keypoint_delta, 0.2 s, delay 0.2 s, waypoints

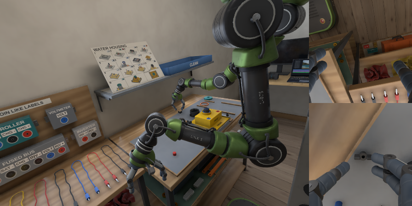R 136 525 1189, 4 100 0, 99 -4 -16, 34, tips 0 -26 145, 12 25 147, -12 25 147. L -98 462 409, 0 100 -1, -92 -1 -38, 109, tips 0 64 146, 12 -63 147, -12 -63 147. Base. Camera 586, -5 35 94, 99 16 0

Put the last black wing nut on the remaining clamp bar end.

R500523503491500509510499490t500494500i500506500m500506500 L500500500495500499504501500t500500500i500500501m500500500 B500500500
